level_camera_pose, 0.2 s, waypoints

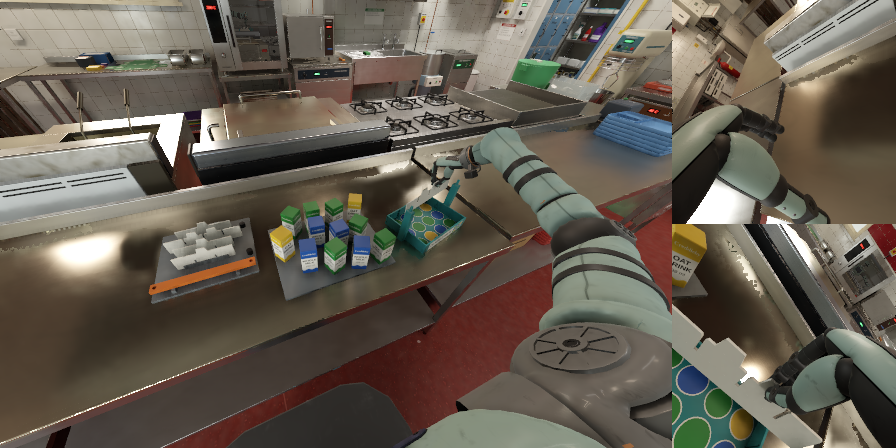R 335 409 605, -1 100 10, -60 -8 80, 0, tips 13 34 104, 17 44 106, 3 45 105. L -612 231 89, 0 100 0, 88 0 -47, 81, tips 13 10 103, 18 -89 104, 3 -90 105. Base. Head -22 41. Camera 567, 2 71 71, 100 -3 0
R584602401499600510440492580000t500500500i500500500m500500500 L347558272500600500588500453081t500500500i500500500m500500500 B500500500 E500500

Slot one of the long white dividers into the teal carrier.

R584606401500600509440493580000t502513495i499491497m500497498 E501500
